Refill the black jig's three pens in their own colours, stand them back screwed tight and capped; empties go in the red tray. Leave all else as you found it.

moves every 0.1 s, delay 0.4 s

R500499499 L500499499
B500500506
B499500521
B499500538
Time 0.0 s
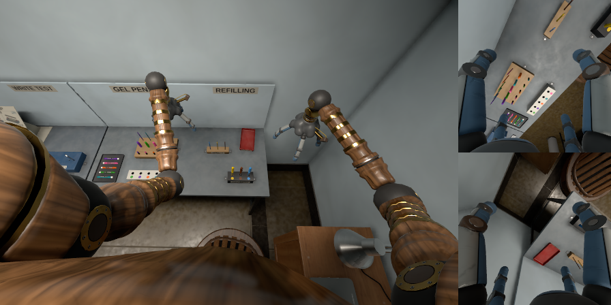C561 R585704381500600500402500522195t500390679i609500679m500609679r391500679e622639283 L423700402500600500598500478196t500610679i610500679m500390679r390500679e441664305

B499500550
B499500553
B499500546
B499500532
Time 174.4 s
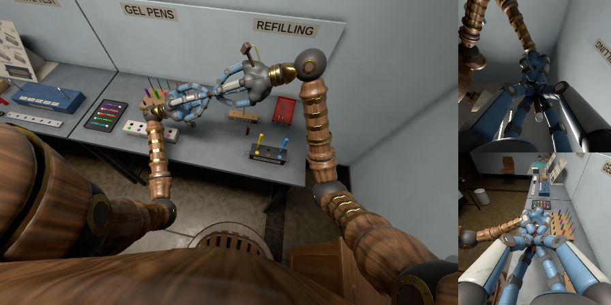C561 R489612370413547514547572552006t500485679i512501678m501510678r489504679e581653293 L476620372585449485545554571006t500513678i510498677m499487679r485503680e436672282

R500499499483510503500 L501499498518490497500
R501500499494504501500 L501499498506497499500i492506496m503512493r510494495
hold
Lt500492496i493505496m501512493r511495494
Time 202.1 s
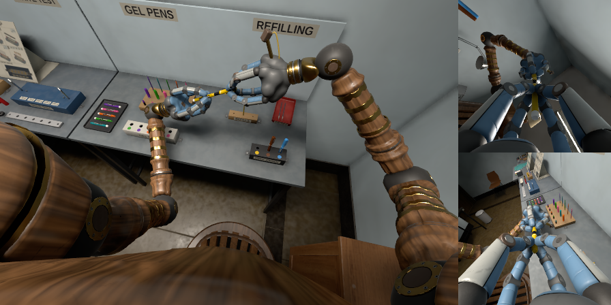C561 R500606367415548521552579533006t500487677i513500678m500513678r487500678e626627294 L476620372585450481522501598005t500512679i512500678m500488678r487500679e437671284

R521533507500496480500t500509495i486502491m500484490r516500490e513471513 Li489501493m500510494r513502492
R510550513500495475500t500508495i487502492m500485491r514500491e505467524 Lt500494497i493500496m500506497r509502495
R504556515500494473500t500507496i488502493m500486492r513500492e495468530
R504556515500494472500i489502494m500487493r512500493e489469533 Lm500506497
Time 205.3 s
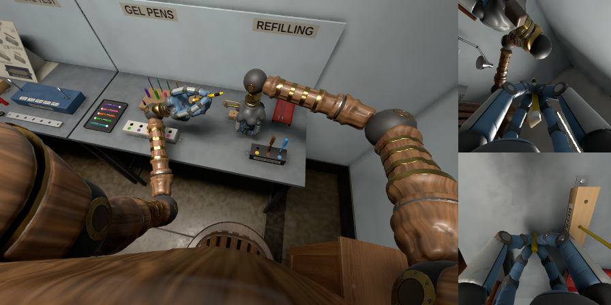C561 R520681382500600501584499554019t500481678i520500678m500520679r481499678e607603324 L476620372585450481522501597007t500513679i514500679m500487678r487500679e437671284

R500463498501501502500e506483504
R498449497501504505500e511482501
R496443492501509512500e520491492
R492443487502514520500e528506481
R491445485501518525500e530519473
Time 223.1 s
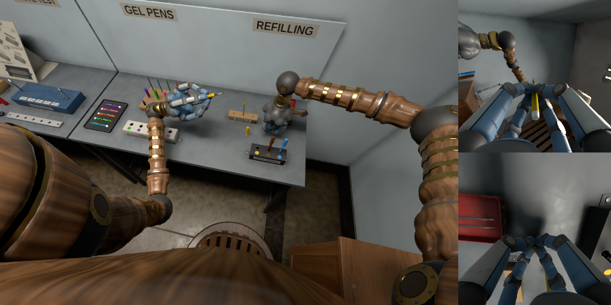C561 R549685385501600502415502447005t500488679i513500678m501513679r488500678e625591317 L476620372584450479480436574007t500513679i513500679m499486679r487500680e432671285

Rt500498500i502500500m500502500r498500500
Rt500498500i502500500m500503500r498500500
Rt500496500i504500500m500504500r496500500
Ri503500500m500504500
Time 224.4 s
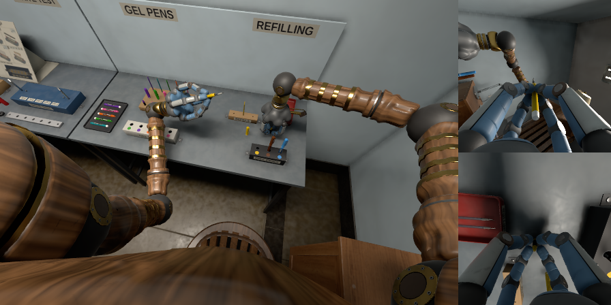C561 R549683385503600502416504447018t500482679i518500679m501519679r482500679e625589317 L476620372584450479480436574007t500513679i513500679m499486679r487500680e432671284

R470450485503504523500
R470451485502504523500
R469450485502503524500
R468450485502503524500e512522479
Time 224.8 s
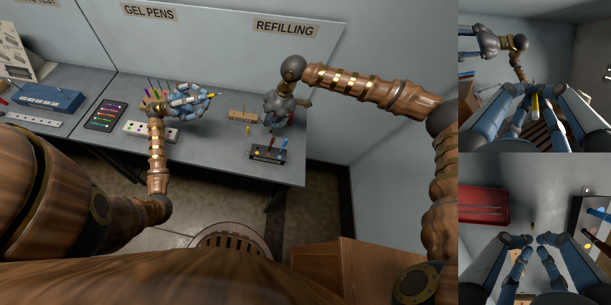C561 R540660381484598506415489449018t500482679i519500679m501519679r481500679e633584312 L476620372584450479480436574007t500513679i513500679m499486679r487500680e432671285

R468451485502503524500e508523481
R467451485502503525500e503528483
R467451485501503525500e500532484
R467452485501503524500e495533488
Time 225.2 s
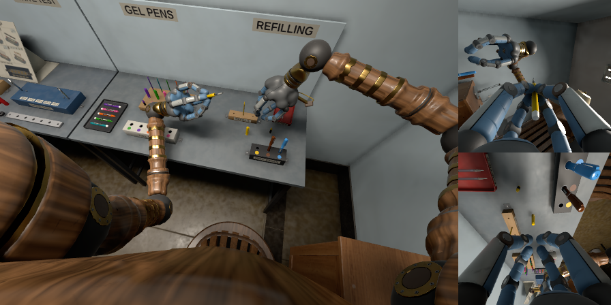C561 R527640376456589511419466452018t500482679i519500679m501519679r481500679e640591303 L476620372584450479480436574007t500513679i513500679m499486679r487500680e432671285

R466457487501502523500e490533492
R467467490501501520500e487530496
R472485495500501512500
R481499499500501506500
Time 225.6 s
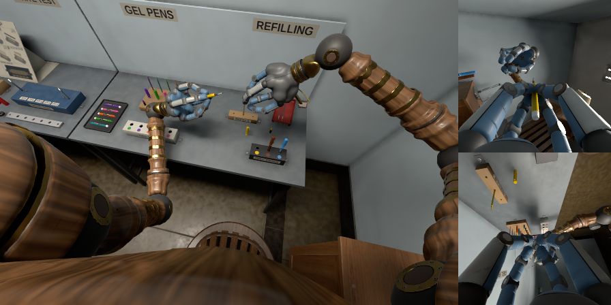C561 R512618370428568516433441455018t500482679i519500679m501519679r481500679e640603297 L476620372584450479480435574007t500513679i513500679m499486679r487500680e432671285

R490502500
hold
hold
hold
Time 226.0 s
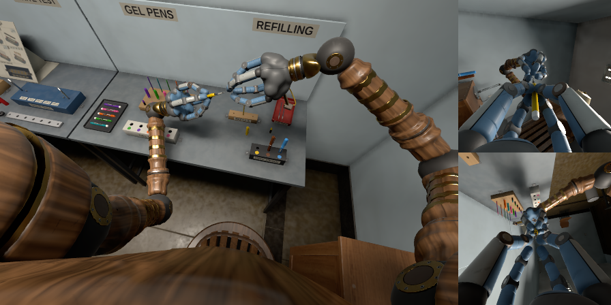C561 R499607367415550518448427455018t500482679i519500679m501519679r481500679e636611297 L476620372584450479480435574007t500513679i513500679m499486679r487500680e432671285

hold
R495502499
R491505500
R486509502501500501500
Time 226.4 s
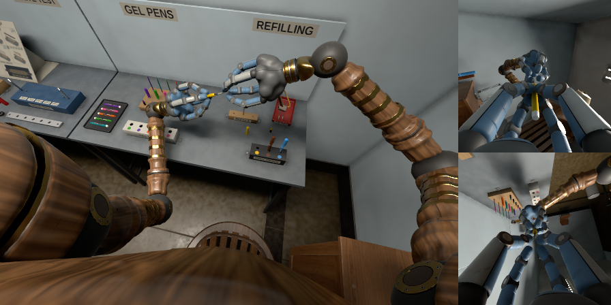C561 R498607368415549518448427455018t500482679i519500679m501519679r481500679e635612297 L476620372584450479480435574007t500513679i513500679m499486679r487500680e432671285

R483511503 Lt499494497m501506497r510500495
R484509501501500501500
R489506500t500503500i498500500m499497500r502500500
R495503499t500505500i495500500m499495500r504500500
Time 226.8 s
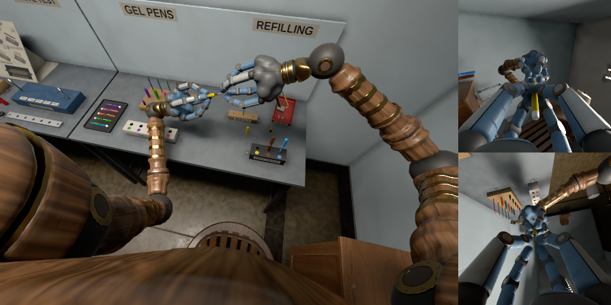C561 R496608368415549518448427455018t500482679i519500679m501519679r481500679e633613298 L476620372584450479480436574007t500513679i513500679m499486679r487500680e432671285

Rt500505500m500494500r504500500
R500499499t500505500i495500500m500494500r505500500
Rt500505500i495500500m500494499r505500500
Rt500505500i495500500m500494499r505500500
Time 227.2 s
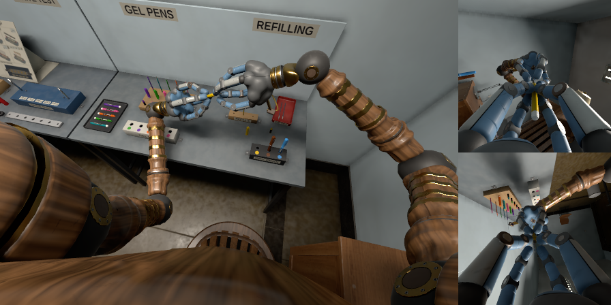C561 R490612369414548519450427454015t500483679i518500679m500518679r482500679e630616300 L476620372584450479480436574007t500513679i514500679m500486679r487499680e432671285

Rt500506499i494500499m500493499r506500499
Rt500501499i493500499m500498499r507500499
Rt500504498i495500497m500495497r504500498
Rt500507496i493500495m500491494r507500495
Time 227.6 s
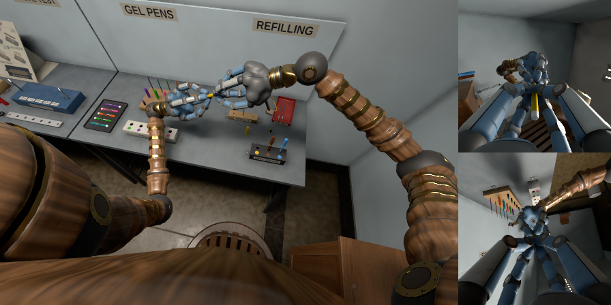C561 R489613369414548519449427454004t500489680i513500680m500512680r487500680e629616300 L476620372584450479480436574007t500513679i514500679m500486679r487499680e432671285

Rt500510495i489500493m500486493r511500493
Ri488500493m500486492r511500493
R501498498t500509495
R507495497
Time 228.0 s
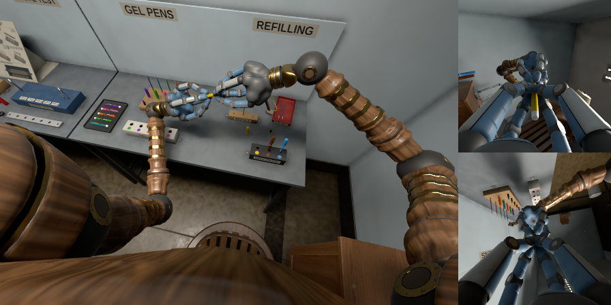C561 R489612369414548519449427454002t500490680i510500680m500511680r489500680e629616300 L476620372584450479480436574007t500513679i514500679m500486679r487499680e432671285

R516491495e510495492
R527484493e517492487
R536479491e521492482 Lt499494496m499506496r510502494
R541477489e521493479
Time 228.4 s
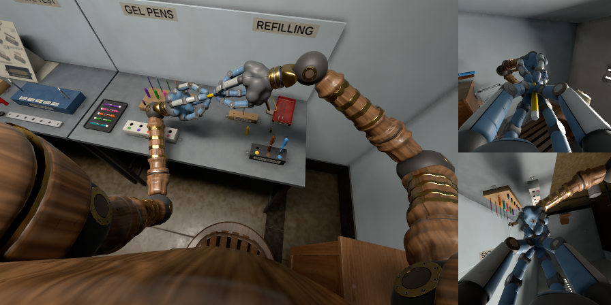C561 R490612369414548519449427454000t500491680i510500679m500510680r490500679e630616299 L476620372584450479480436574007t500513679i514500679m500486679r487499680e432671285

R542478491500500499500e520491480
R544488502501500494500e520483486
R546501513501500489500e518475494
R542515525501501484500e512470504
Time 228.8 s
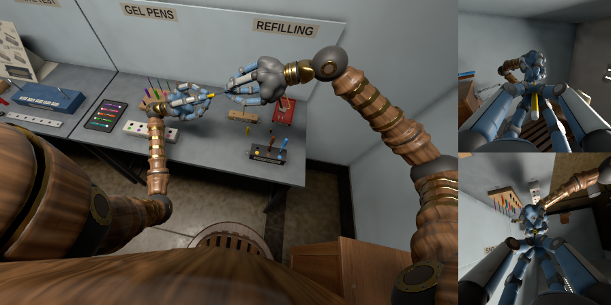C561 R503605366414547519449427455000t500491680i510500679m500510680r490500679e639612291 L476620372584450479480436574007t500513679i514500679m500486678r487500679e432671285

R536526534502502481500e506467513
R533530537502502479500
R533531536502502478500
R533530536502502478500e496468521
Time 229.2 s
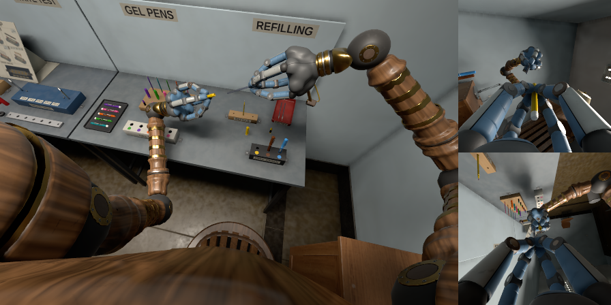C561 R523603369420557521441434454000t500491679i510500679m500510680r490500679e647603287 L476620372584450479480435574007t500513678i514500679m500486678r487500679e432671285

R533531537502502478500e493468523
R533531537503502478500e490473523 Lt499495497i491500495m500506497r510501495
R533531537503503478500e487478523
R533531537503503478500e484480524
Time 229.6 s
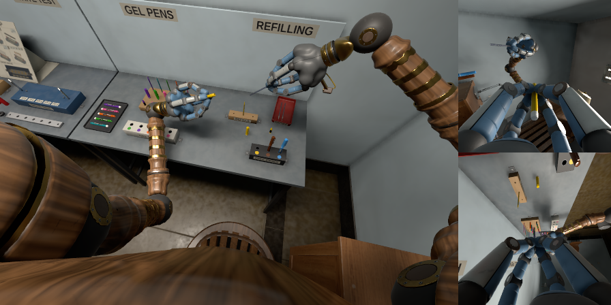C561 R539617385441577524423456454000t500491680i510500679m500510680r490500679e647589295 L476620372584450479480436574007t500513678i514500679m500486678r487500679e432671285

R533532536503502478500e481481526
R533532537503502478500e478484527
R532532536503502479500
R528534532503502481500 L500499499
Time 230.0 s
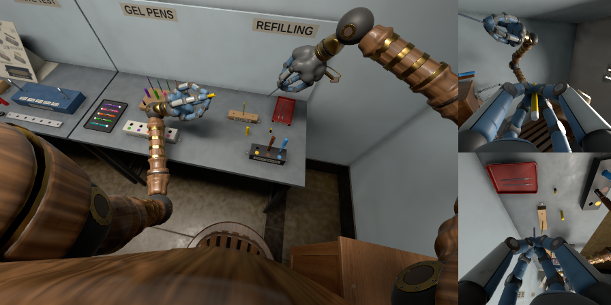C561 R555631403469591528412484455000t500491680i510500679m500510680r490500679e642579304 L476620372584450479480436574007t500513678i513500679m500486678r487500679e432671285

R523535525502502484500t500510495i489500494r510500495
R513529514502501490500
R505521505502501495500
R501511500e495504503
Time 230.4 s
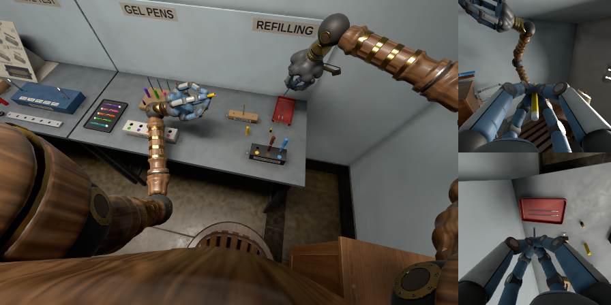C561 R571646419498595531410512457000t500491680i510500679m500510680r490500679e633575314 L476620372584450479480436574007t500513678i513500679m500486678r487500679e432671285

R499503499
hold
hold
R500507499
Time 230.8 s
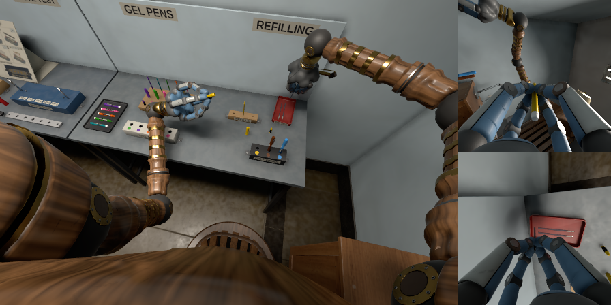C561 R577658424510594532412524459000t500491680i510500679m500511680r490500679e629578317 L476620372584450479480436574007t500513678i513500679m500486678r487500679e432671284

R499514498
R498519494
R496520489
R494519482
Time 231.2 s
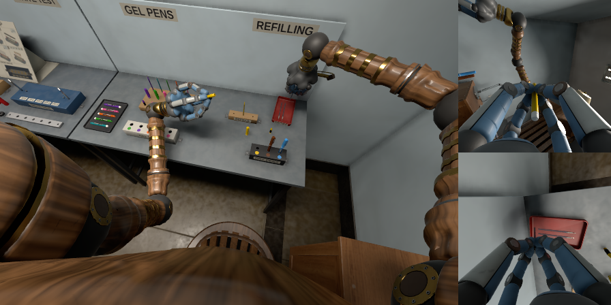C561 R576659425511594533412524459000t500491680i510500679m500511680r490500679e629578317 L476620372584450479480436574007t500513678i513500679m500486678r487500679e432671284

R493516478e504508495
R493517479
R494520481
R495522484
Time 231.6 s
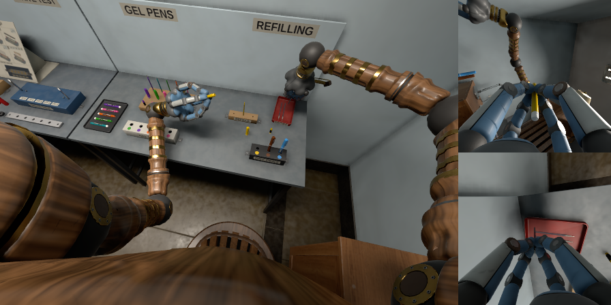C561 R575667421511594533412524459000t500491680i510500679m500511680r490501679e630584315 L476620372584450479480436574007t500513678i513500679m500486678r487500679e432671284

R496523487
R497520490
R499516493t500507496i490500494m500487493r507499496
R500508496t500502499i496500498m501495498r502500499 Lt499495498r511501494
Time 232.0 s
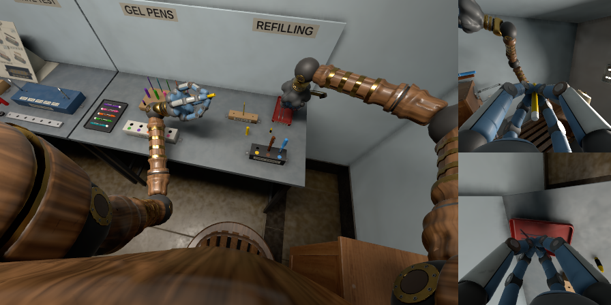C561 R572677412511594533412525459001t500492679i511501680m500513681r490501679e632588312 L476620372584450479480435574007t500513678i513500679m500486678r487500679e432671285

Rt500498500i500500499m502501500r499501500
Rt500493500i504499499m500505499r494500500
Rt500490499i507499498m500507498r491500499
Ri505499499m500505499r494499500
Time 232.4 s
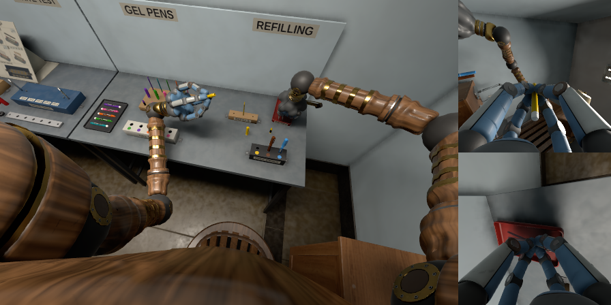C561 R571684409511594533412525459000t500492679i512502680m500512681r490500679e632592311 L476620372584450479480436574007t500513679i513500679m500486678r487500679e432671285

Rm500503500
Rm500501500
R500498499
R500490498
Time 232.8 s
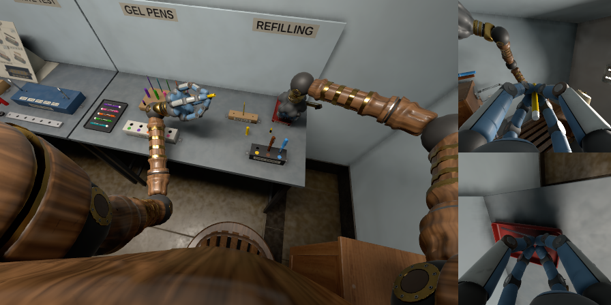C561 R571684409511594533412524459016t500482679i518500679m500518679r482501678e632592311 L476620372584450479480435574007t500513679i513500679m500486678r487500679e432671285

R499480498
R496464497499500500500e502479505
R489452496498499500500e500473508
R471454497495498501500e487476518
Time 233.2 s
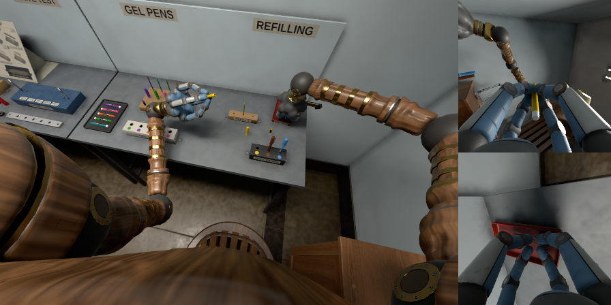C561 R571682409511594533412524459018t500481679i519500679m500519679r482500679e632592311 L476620372584450479480436574007t500513679i513500679m500486678r487500679e432671284

R453465499491498502500e471481529
R443475501489498502500e459489534
R439481500489497503500e455493533
R438483499489497503500e453494530
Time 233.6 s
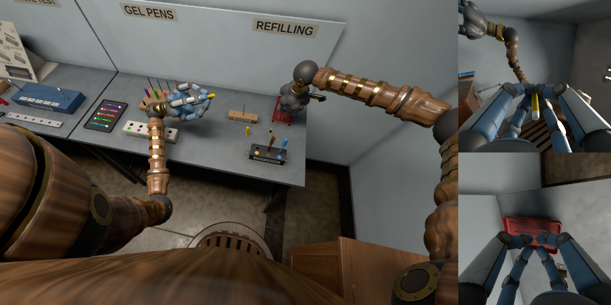C561 R567667408510594531412523458018t500481679i519500679m500519679r482500679e631582314 L476620372584450479480435574007t500513679i513500679m500486678r487500679e432671285

R439482499490497503500e449495529
R442483499490497503500e449496525
R448486500491497503500e451497521
R464497499494498503500
